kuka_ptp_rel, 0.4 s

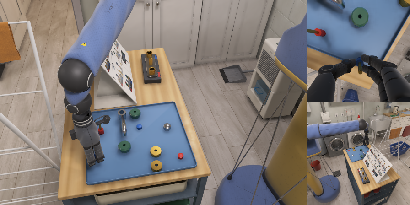R joints 93 20 -116 75 -67 9 45, 899 -116 59, 0 0 -100, -19 98 0, 10, tips 0 -18 176, 15 15 178, -15 14 178. Torso joints 822. Camera 881 475 837, -24 -68 -69, -94 34 0

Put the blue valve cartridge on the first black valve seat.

PTP_REL {A1 2.42, A2 7.73, A3 1.19, A4 13.48, A5 -1.86, A6 -3.63, A7 10.95}
GRIP(0.0)
SET_thumb({thumb_x 0.0, thumb_y 2.0, thumb_z -1.6})
SET_index({index_x 0.0, index_y -2.6, index_z -1.0})
SET_middle({middle_x 0.0, middle_y -3.5, middle_z -0.9})
